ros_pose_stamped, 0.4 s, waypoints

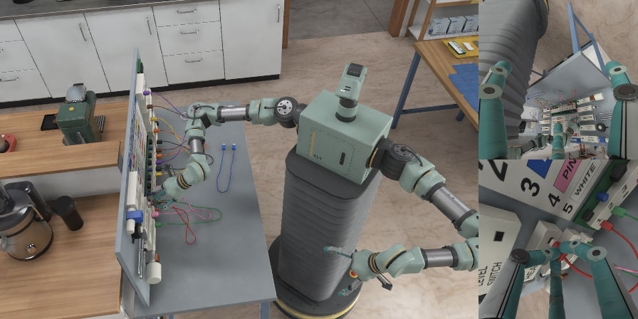R 537 -499 237, 55 -56 -62, -44 44 -78, 6, tips 0 -5 141, 13 3 144, -14 3 144. L 383 230 286, -2 -53 -85, 88 39 -27, 142, tips 0 82 147, 71 -41 147, -71 -41 147. Base. Camera 1040 354 1491, -52 -43 -74, -61 79 -4
right_pose: {position: {x: 0.5369, y: -0.4994, z: 0.2368}, orientation: {x: -0.342, y: 0.834, z: -0.401, w: 0.163}}
right_gripper: {position: 0.0057}
right_thumb: {thumb_x: 0.0000, thumb_y: -0.0050, thumb_z: 0.1409}
right_index: {index_x: 0.0133, index_y: 0.0028, index_z: 0.1443}
right_middle: {middle_x: -0.0137, middle_y: 0.0028, middle_z: 0.1444}
left_pose: {position: {x: 0.3831, y: 0.2303, z: 0.2856}, orientation: {x: 0.496, y: 0.824, z: -0.242, w: 0.132}}
left_gripper: {position: 0.1421}
left_thumb: {thumb_x: 0.0000, thumb_y: 0.0820, thumb_z: 0.1466}
left_index: {index_x: 0.0711, index_y: -0.0410, index_z: 0.1465}
left_middle: {middle_x: -0.0711, middle_y: -0.0410, middle_z: 0.1465}
base: {forward: 0.0000, left: 0.0000, turn_left: 0.000}

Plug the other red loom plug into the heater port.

right_pose: {position: {x: 0.5445, y: -0.5079, z: 0.2375}, orientation: {x: -0.341, y: 0.834, z: -0.402, w: 0.163}}
right_gripper: {position: 0.0187}
right_thumb: {thumb_x: 0.0000, thumb_y: -0.0050, thumb_z: 0.1419}
right_index: {index_x: -0.0237, index_y: -0.0042, index_z: 0.1163}
right_middle: {middle_x: 0.0233, middle_y: -0.0044, middle_z: 0.1163}
left_pose: {position: {x: 0.3826, y: 0.2309, z: 0.2856}, orientation: {x: 0.495, y: 0.823, z: -0.243, w: 0.132}}
